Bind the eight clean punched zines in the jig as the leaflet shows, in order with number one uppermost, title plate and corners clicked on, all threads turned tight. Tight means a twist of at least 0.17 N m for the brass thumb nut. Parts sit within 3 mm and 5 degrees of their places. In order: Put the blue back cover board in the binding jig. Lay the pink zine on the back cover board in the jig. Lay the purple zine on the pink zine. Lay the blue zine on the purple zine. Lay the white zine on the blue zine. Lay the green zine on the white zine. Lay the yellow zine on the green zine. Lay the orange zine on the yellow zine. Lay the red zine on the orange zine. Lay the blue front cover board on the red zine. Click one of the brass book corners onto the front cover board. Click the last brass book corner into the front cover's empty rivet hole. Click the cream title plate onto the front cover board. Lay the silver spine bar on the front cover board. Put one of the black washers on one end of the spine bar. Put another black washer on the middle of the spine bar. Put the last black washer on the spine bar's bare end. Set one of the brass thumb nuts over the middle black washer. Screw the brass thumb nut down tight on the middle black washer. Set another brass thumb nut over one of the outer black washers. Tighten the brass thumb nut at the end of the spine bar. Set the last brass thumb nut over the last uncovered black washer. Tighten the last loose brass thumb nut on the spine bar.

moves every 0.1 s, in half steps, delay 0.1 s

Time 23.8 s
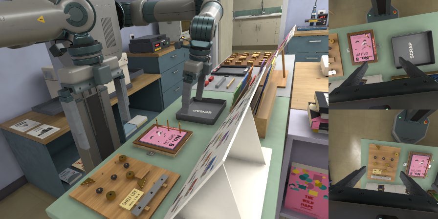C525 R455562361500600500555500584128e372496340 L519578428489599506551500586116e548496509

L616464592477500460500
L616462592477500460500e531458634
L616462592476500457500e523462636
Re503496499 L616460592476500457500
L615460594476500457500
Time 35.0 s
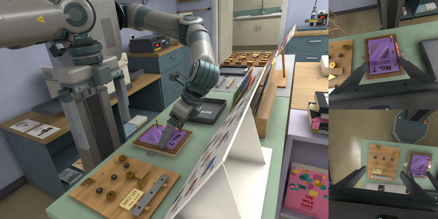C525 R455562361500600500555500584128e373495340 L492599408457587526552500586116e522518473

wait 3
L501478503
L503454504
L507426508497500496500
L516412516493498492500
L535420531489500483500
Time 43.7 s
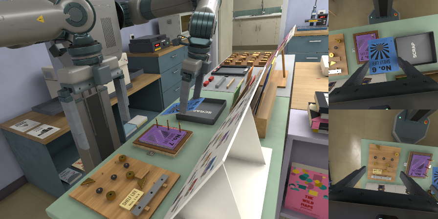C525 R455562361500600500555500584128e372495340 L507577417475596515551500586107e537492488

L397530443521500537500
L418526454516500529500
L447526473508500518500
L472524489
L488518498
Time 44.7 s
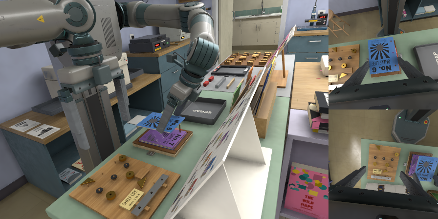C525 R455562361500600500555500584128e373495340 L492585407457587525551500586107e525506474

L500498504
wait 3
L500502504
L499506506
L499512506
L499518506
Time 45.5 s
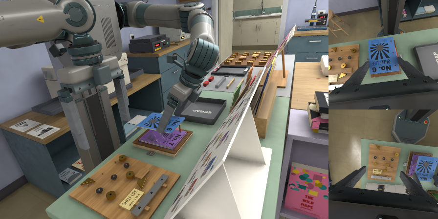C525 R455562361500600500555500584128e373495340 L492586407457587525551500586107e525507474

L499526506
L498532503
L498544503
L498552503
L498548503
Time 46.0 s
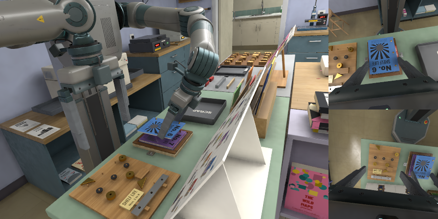C525 R455562361500600500555500584128e373495340 L492593408457587525551500586107e523511473

L498536503
hold
L498508503
hold
hold
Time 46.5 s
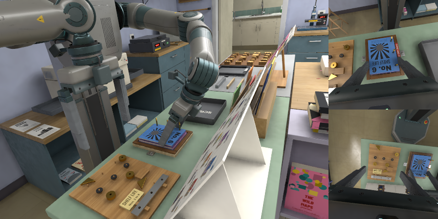C525 R455562361500600500555500584128e373495340 L491598408457587525551500586107e522514473

hold
L500498504500500500510
L500498504500500500509
hold
hold
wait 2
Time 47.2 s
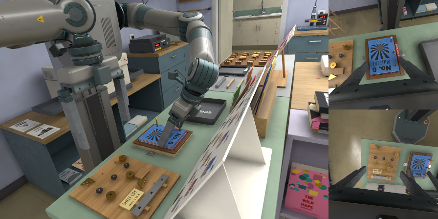C525 R455562361500600500555500584128e373495340 L492598408457587525551500586116e522515473

L499474502e498482495
L503448504
L515420511497500496500
L532410525494500490500
L564418545488500480500
L593434563483500470500
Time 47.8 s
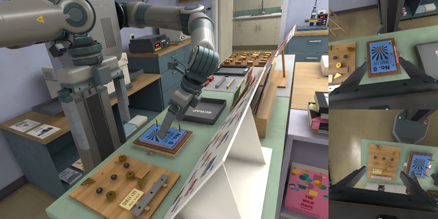C525 R455562361500600500555500584128e373495340 L494587409460589524551500586116e529503478

L613450577478500465500e579408606
L622456582476500461500e574410614
L625456584476500461500
L625454584477500460500
L627454584477500460500
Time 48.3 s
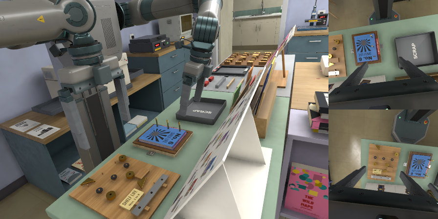C525 R455562361500600500555500584128e372495340 L517577424484598509551500586116e544485501

L627454584477500460500
L630454584477500460500
L629454585477500460500e526448627
L628452583475500459500
L627450584475500459500
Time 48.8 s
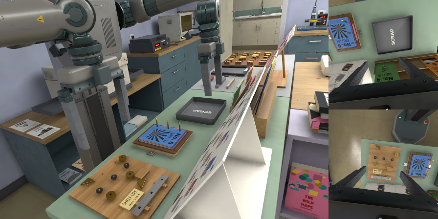C525 R455562361500600500555500584128e372495340 L543569440512599493551500586116e551474528

L625450584476500457500
L627448584478500458500
L627450584478500458500e500494631
L627446584477500460500e495504632
L624448585475500459500e490514632
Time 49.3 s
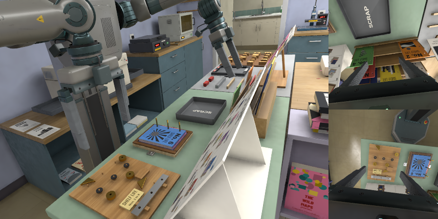C525 R455562361500600500555500584128e372495340 L569559456539589477551500586116e552471555

L624446585475500459500
L622450582477498460500
L614456575478498462500
L598482555483500470500
L579508530489500478500
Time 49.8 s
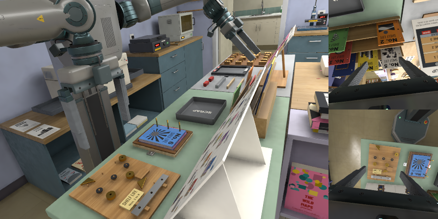C525 R455562361500600500555500584128e372495340 L593549472561571464551500586116e548477579

L557528509493500487500
L537534495
L519524495
L506512497
hold
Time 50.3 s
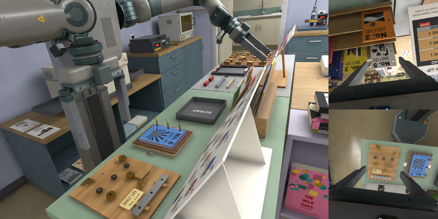C525 R455562361500600500555500584128e372495340 L603554473566565461551500586116e549482580

hold
hold
hold
hold
L504504497
L511510492
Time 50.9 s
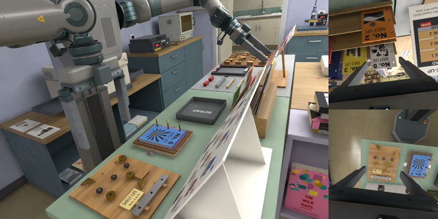C525 R455562361500600500555500584128e372495340 L603555473566565461551500586116e549483580

L518518487e508504473
L525524484
L522522485
L517518489
L509510496
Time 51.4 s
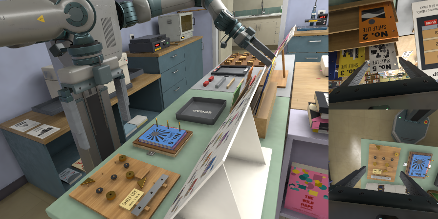C525 R455562361500600500555500584128e372495340 L608559470566565461551500586116e551484575

hold
hold
hold
L499498502500500500460
L499498502500500500460
L499498502500500500460
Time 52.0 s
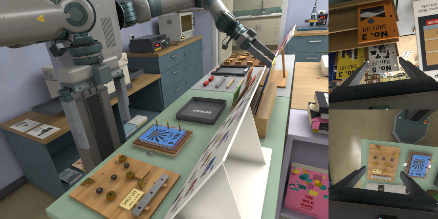C525 R455562361500600500555500584128e372495340 L608560470566565461551500586107e551484575

L499498502500500500490
L499498502500500500490
L499498502500500500490
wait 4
L503478499
L505456498
L510420494
L514394492
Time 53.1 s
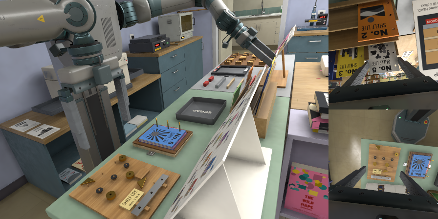C525 R455562361500600500555500584128e372495340 L609556470565565461551500586107e550482575

L516376488e490434494
L511372488e488428489
L494390485505500507500
L471416482509500517500
L444450478517498528500
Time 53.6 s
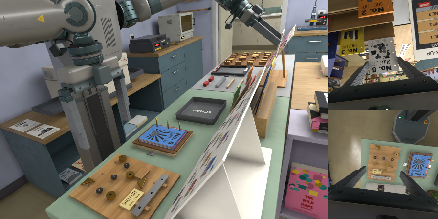C525 R455562361500600500555500584128e372495340 L611534467564566462551500586107e548468573

L419474473522500535500
L402492471524500539500
L393504466525500541500
L389518461523500540500
L387532456522500538500
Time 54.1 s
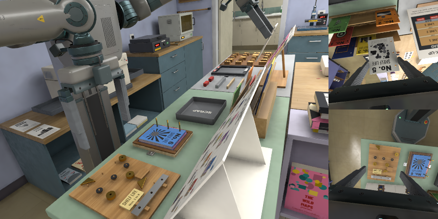C525 R455562361500600500555500584128e372495340 L595530461547584473550500586107e547458561

L382546448520500534500e503492403
L380556444518500533500e503500396
L379562442518500533500
L377566441518500533500
L378566439517500530500
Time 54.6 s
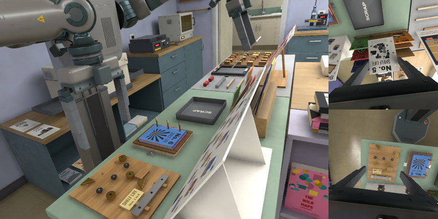C525 R455562361500600500555500584128e372495340 L571540450525596486550500586107e548458541

L377564438517500530500
L378564439517500530500e493538386
L378564439517502530500e488542386
L378562439517502530500e484548386
L378562439517500530500e481560386
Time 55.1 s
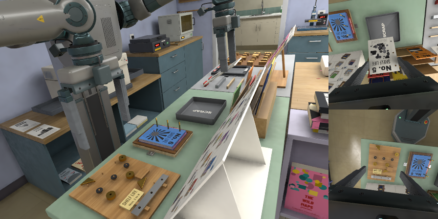C525 R455562361500600500555500584128e372495340 L548554437504600498551499586107e546465519

L377562438516500532500e475562388
L378562439516500532500e472570390
L378560439516500532500
L378560439517500530500
L378560439517500530500
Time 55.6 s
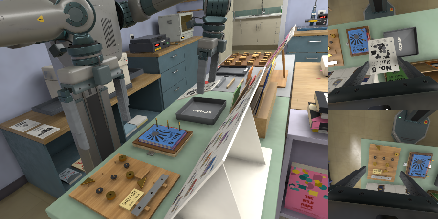C525 R455562361500600500555500584128e372495340 L524566425483598511551500586107e541478497

L378560439516500529500
L380558440516500529500
L384556442516500529500
L399550451514500524500
L420542462510500519500
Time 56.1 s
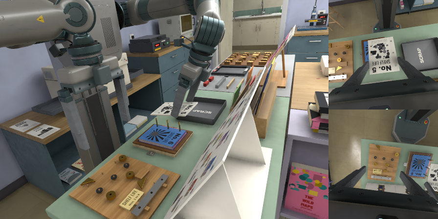C525 R455562361500600500555500584128e372495340 L500578412463590523551499586107e529496477

L450534479505500512500e458544456
L474530490
L491520500
hold
hold
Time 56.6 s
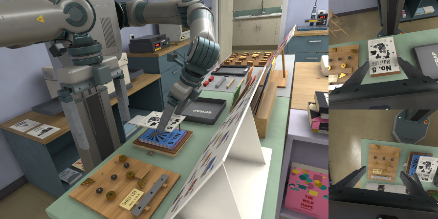C525 R455562361500600500555500584128e373495340 L492585408457587526551500586107e524502472

hold
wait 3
L498500503
L498504503
L497512505
L498516508502498501500
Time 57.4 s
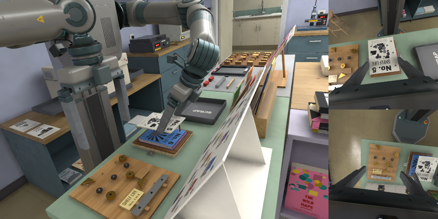C525 R455562361500600500555500584128e373495340 L492586408457587525551500586107e524502472

L499522506
L499526506
L498538503
L498546503
L498544503
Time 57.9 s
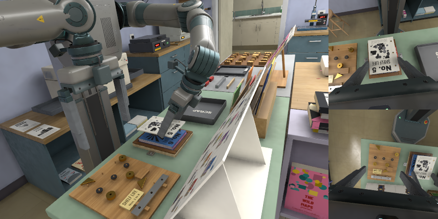C525 R455562361500600500555500584128e373495340 L492592408456586526550499586107e523507472

L501540503
L498530503
L501508503
L498500503498500499500
L498496503
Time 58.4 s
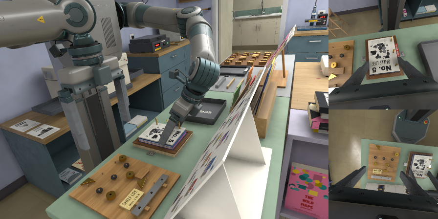C525 R455562361500600500555500584128e373495340 L492597408456586526550500586107e522510472

hold
hold
hold
hold
L500498504500500500510
L498498503500500500509
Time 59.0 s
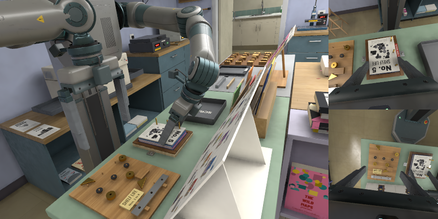C525 R455562361500600500555500584128e373495340 L492597408457586525550500586107e522510472

hold
hold
hold
hold
L501476503
L501454503
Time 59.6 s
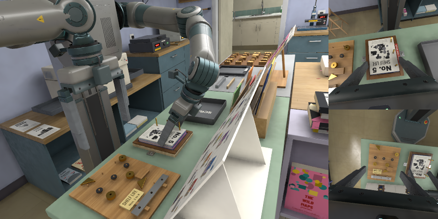C525 R455562361500600500555500584128e373495340 L491597408457586526550500586116e522510472

L506430506497500496500
L515422511494500490500
L530434519488500480500e537420532
L545452525482500471500
L558468532478500465500
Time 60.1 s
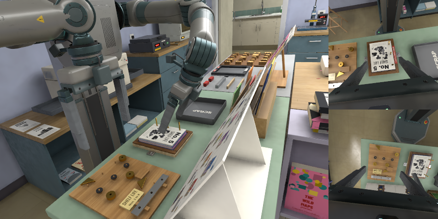C525 R455562361500600500555500584128e373495340 L496585410465591521550500586116e528496477

L562474532476500461500
L564476533477500460500
L564474533475500459500
L566474534476500457500
L566472534476502457500
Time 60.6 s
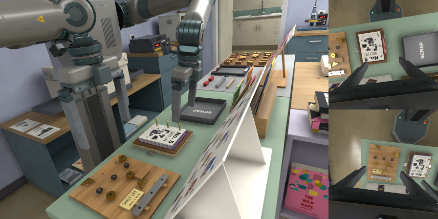C525 R455562361500600500555500584128e372495340 L508580416492600505550500587116e535479488

L566472534476502457500e505418540
L566472534475502459500e501422535
L566470534475500459500
L564470533475500459500
L564470533475500459500
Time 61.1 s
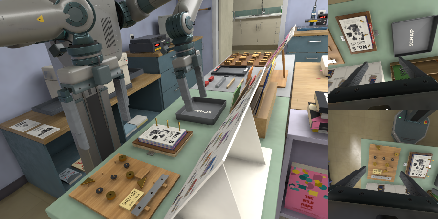C525 R455562361500600500555500584128e372495340 L522575422521597488551500586116e536463496

L564468533475500459500
L564468533475500459500e511484534
L564468533476500457500e522506538
L564466533476500457500e527520538
L564466533475500459500e532534541
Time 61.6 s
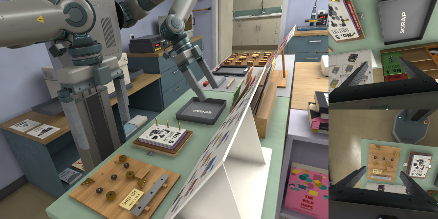C525 R455562361500600500555500584128e372495340 L535569428548584473551499586116e538460504

L560468531477500460500e535546540
L556478527479500463500
L551498515483500472500
L546520503488500480500
L537532495492500489500
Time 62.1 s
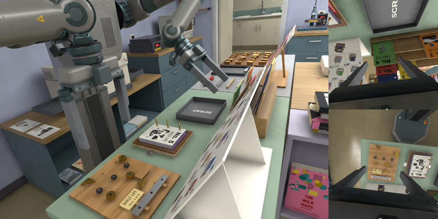C525 R455562361500600500555500584128e372495340 L546566432564567462551500586116e544468510

L527536492e513552501
L516524495e511542504
hold
hold
hold
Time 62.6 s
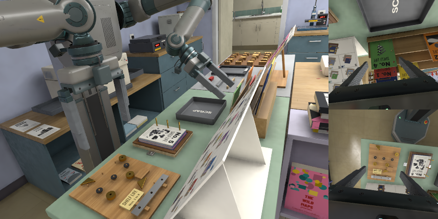C525 R455562361500600500555500584128e372495340 L550571431566564461551500586116e546475510

hold
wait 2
L507504499
L514512496
L522520489
L526524487
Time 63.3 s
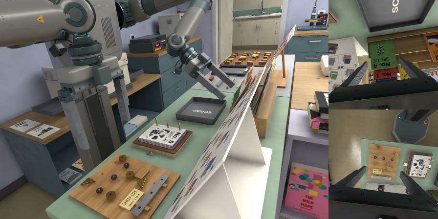C525 R455562361500600500555500584128e372495340 L551573430566565461551500586116e546476510

L524522486
L519518490
hold
hold
hold
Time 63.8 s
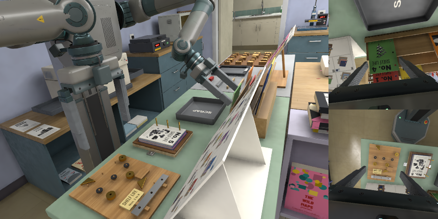C525 R455562361500600500555500584128e372495340 L555577428566564462551500586116e546479509

hold
L499498502500500500460
L499498502500500500460
L501498503500500500460
L501498503500500500490
L501498503500500500490
L501498503500500500490
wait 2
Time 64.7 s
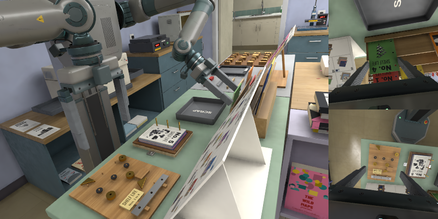C525 R455562361500600500555500584128e372495340 L555577428566565462551500586107e546479509

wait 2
L502478501
L505454498
L506426494501500503500
L501414494504500509500
L488424493511500517500
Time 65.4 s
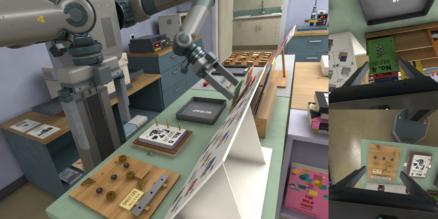C525 R455562361500600500555500584128e372495340 L556568427565566462551500586107e546472512

L471446495516500529500
L456470494521500537500e480442496
L445484492524500543500
L435496489526500544500
L427504487525500546500
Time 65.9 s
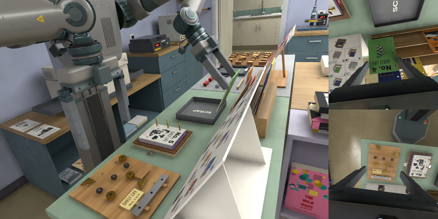C525 R455562361500600500555500584128e372495340 L548561425547584473551499586107e542460512

L418518482525500546500
L411528478525500546500
L403536476527500547500
L401540472527500547500
L399540471525500546500
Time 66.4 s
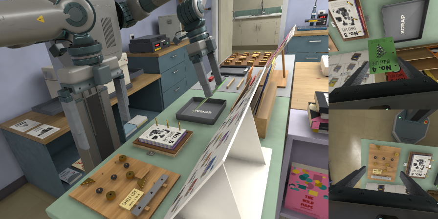C525 R455562361500600500555500584128e372495340 L531567420518598490550500586107e540465502

L400540474526500544500
L400538474526500544500
L402538475525500546500
L401536472525500546500
L403536473525500546500
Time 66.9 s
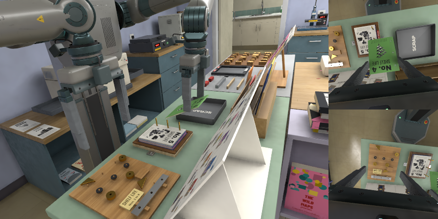C525 R455562361500600500555500584128e372495340 L512575414487599508550500586107e536481489

L403534473526500544500
L404532474524500543500
L417530477521500537500
L435526482516500529500
L457526490510500519500e462552461
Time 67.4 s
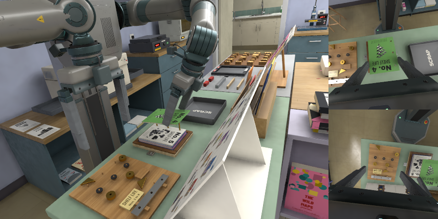C525 R455562361500600500555500584128e372495340 L494582408461589523550500586107e527498475

L478526499e475532475
L490518501
hold
hold
hold
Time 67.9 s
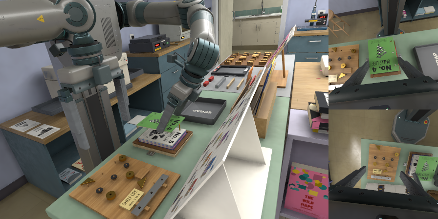C525 R455562361500600500555500584128e373495340 L492585408457587525550500586107e524502473

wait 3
L500500504
L500504504
L499510506
L499516506
L497520505
